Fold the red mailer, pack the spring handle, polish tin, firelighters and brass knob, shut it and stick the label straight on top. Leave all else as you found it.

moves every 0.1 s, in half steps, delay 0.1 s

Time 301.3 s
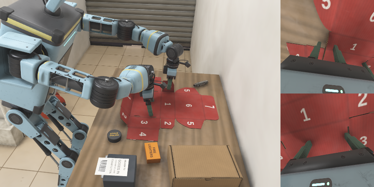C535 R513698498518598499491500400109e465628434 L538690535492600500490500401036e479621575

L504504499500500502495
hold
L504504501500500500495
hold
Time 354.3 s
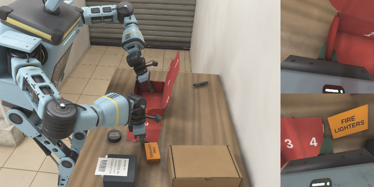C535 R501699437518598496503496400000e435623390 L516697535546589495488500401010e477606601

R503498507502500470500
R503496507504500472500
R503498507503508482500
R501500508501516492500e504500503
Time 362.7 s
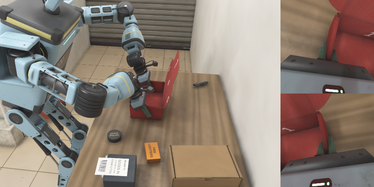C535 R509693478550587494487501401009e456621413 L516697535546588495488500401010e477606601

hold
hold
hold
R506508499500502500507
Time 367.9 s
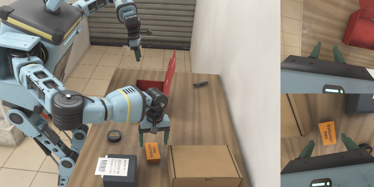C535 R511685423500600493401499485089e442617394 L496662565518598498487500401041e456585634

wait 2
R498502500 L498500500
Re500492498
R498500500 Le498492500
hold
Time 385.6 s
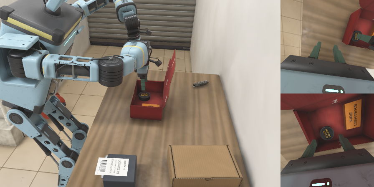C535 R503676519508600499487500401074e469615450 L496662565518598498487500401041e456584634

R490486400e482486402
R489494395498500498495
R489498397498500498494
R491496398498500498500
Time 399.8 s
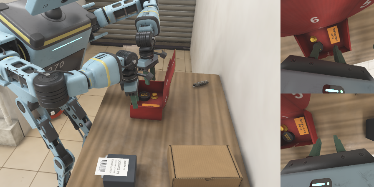C535 R492662458517599498492500400041e427608409 L510662502515598490440501420041e509584583

B502501482
hold
hold
L512506540500490500521 B500500500
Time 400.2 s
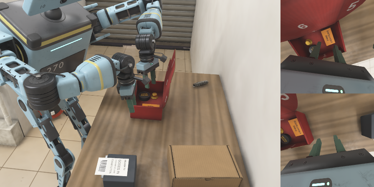C535 R490662453517599497488500401041e421608406 L510662496514598489436500423041e514584575

L527512581500480500500
L532514598500476498500e485546603
L530514597500474498500e477546602
L530514595500474498500e469552599
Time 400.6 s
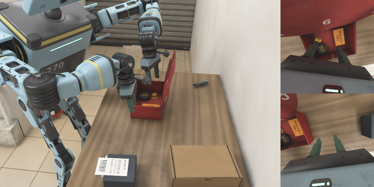C535 R490662453517599497488499401041e421608406 L516664513516598491448501415062e512589590

L531512593500476498500
L532512596500476498500
L537508594500476498500
L539504595500476500500
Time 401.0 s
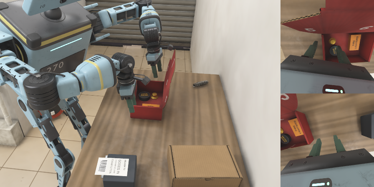C535 R490662453517599497488499401041e421608406 L523667534519598494465501406062e503600611

L541500593500476498500
L541500591500476498500
L546502588500476498500
L560510575500474498500
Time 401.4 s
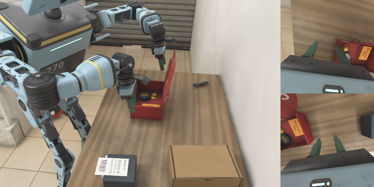C535 R490662453517599497488499401041e421608406 L532667554521598497483500402062e491609625

L574518559500472500500
L585526539500472500500
L590530521500474498500
L593532512500476498500
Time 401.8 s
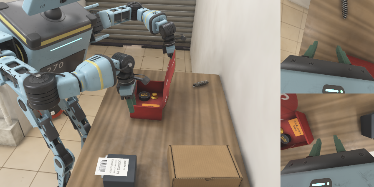C535 R490662453517599497488499401041e421608406 L549672566521598501504500400062e489610627

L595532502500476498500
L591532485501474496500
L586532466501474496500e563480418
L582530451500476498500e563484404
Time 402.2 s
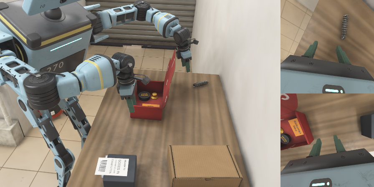C535 R490662453517599497488499401041e421608406 L569679565522597506523501403062e500606615

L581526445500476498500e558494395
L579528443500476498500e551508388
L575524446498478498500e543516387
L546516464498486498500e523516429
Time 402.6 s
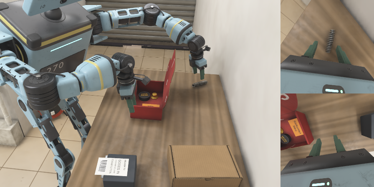C535 R490662453517599497488499401041e421608406 L586685554521597510540501409062e513605593

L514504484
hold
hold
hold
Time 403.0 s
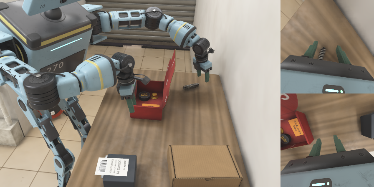C535 R490662453517599497488499401041e421608406 L590686551522597510544500410062e516607584

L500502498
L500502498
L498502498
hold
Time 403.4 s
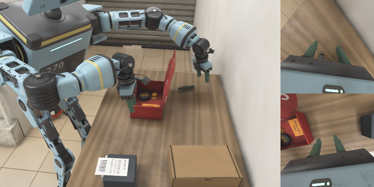C535 R490662453517599497488499401041e421608406 L590687551522597510544500410062e516607584

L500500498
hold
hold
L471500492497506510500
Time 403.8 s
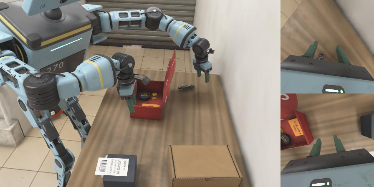C535 R490662453517599497488499401041e421608406 L590687550522597510544500410062e516607583

L442502483493512517500
L432502480491514521500
L434500480491514521500
L434500480493512521500
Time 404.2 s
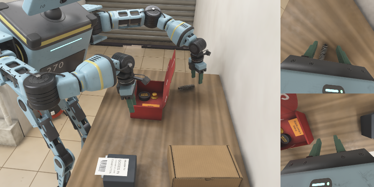C535 R490662453517599497488499401041e421608406 L578687547510599504536500407062e515607588

L438502481493512521500
L461502488494508513500
hold
hold
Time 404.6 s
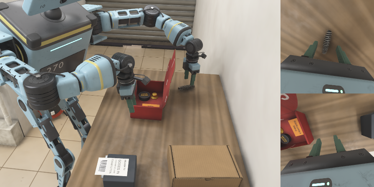C535 R490662453517599497488499401041e421608406 L568687544499600499530500404062e513607592

L500500500
hold
L500504500
L502528500e503504490
L504554503500498500500
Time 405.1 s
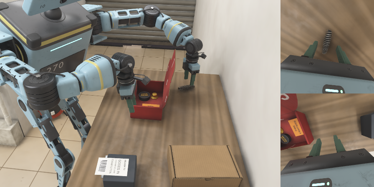C535 R490662453517599497488499401041e421608406 L568688544499600499530499405062e513607593

L504556503
L502544500
L500522500
hold
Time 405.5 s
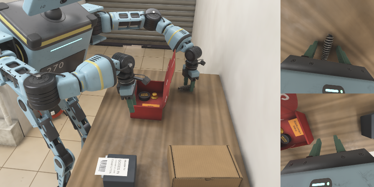C535 R490662453517599497488499401041e421608406 L568699544498600499531500405062e514611589

L500500500
L500500500500500500496
hold
L500500500500500500496
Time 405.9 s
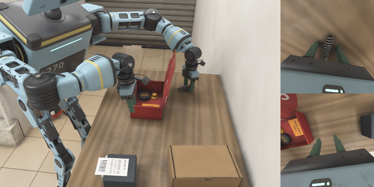C535 R490662453517599497488499401041e421608406 L568699544498600499531500405058e514611589

hold
L500500500500500500496
hold
L500500500500500500496
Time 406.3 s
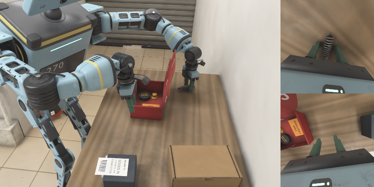C535 R490662453517599497488499401041e421608406 L568699544498600499531500405050e514611589

hold
L500500500500500500496
hold
L500500500500500500496
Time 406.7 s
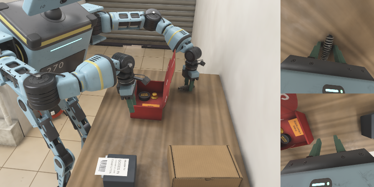C535 R490662453517599497488499401041e421608406 L568699544498600499531500405042e514611589

hold
L500500500500500500496
hold
L500500500500500500496
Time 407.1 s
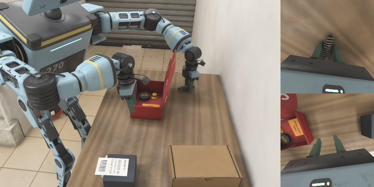C535 R490662453517599497488499401041e421608406 L568699544498600499531500405034e514611589

hold
L500500500500500500496
hold
L500500500500500500496
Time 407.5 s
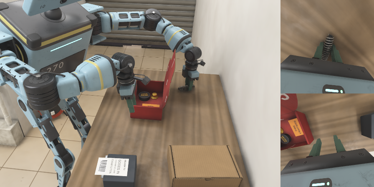C535 R490662453517599497488499401041e421608406 L568699544498600499531500405026e514611589

hold
L500494500500500500496
L500464500
L500428500500502500500
L498410500500504500500e493462519
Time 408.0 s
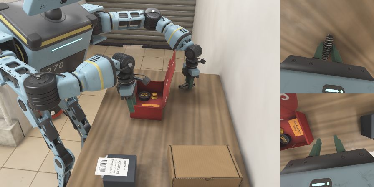C535 R490662453517599497488499401041e421608406 L568694544499600499530500405026e514610590

L496408501500506500500e491462521
L488412514500510502500e485470532
L477424533502514502500e477478547
L464454555502514500500e468492564
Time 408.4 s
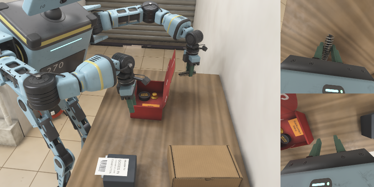C535 R490662453517599497488499401041e421608406 L566674546498600499524499403026e511603596

L449488573500510500500e453510584
L441504582500508500500e445522589
L440506580500508502500
L430506565500508502500
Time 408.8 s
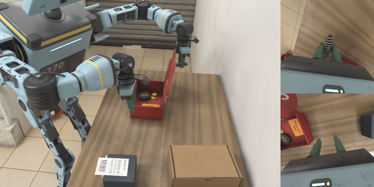C535 R490662453517599497488499401041e421608406 L555671563499600500516500401026e501604613

L418502549500508500500
L409498529500508500500
L404494508500508502500
L402494492502508502500
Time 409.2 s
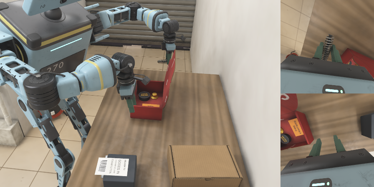C535 R490662453517599497488499401041e421608406 L537671572499600499510499401026e487611629

L408494478502508502500e467518521
L429498449500510502500e502504498
L453504420500510502500e543482472
L473508405500508502500
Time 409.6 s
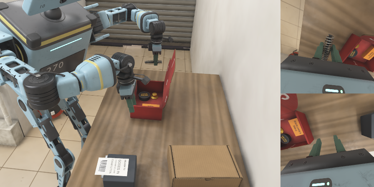C535 R490662453517599497488499401041e421608406 L519670564499600500503500400026e481614633

L486508401500508500500
L490506400500508500500
L490506400498508500500
L490508400498508500500e565466413
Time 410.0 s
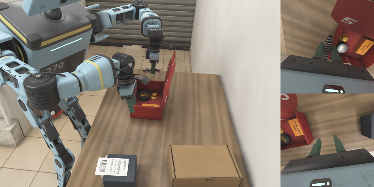C535 R490662453517599497488499401041e421608406 L515672542499600501497501400026e497606619

L490508400500508502500e561464404
L492506400500508500500
L490506402498508500500
L490506402498508500500
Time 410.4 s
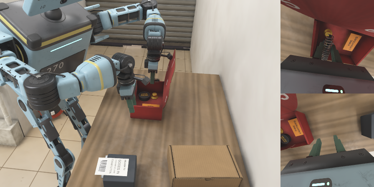C535 R490662453517599497488499401041e421608406 L513674520498600501491501400026e510599598

L491508408500508500500
L494504443
L497500481
L500500502498500500500
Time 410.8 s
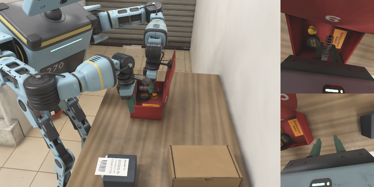C535 R490662453517599497488499401041e421608406 L512675504498600501487501401026e516598579

hold
L500506502
L497534504e501506494
L495566507500498500500
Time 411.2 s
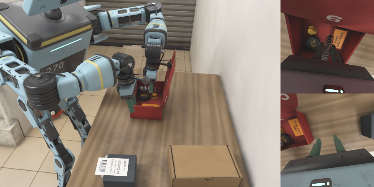C535 R490662453517599497488499401041e421608406 L512677505498600500487500401026e516599579

L497582506
L497584504
L500564500
L500544500
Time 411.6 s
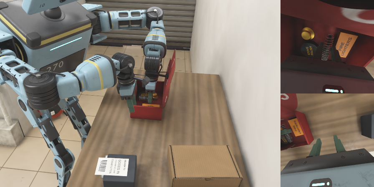C535 R490662453517599497488499401041e421607406 L511694506498600500487500401026e517605576

L500522500
L500506500500500500511
hold
hold
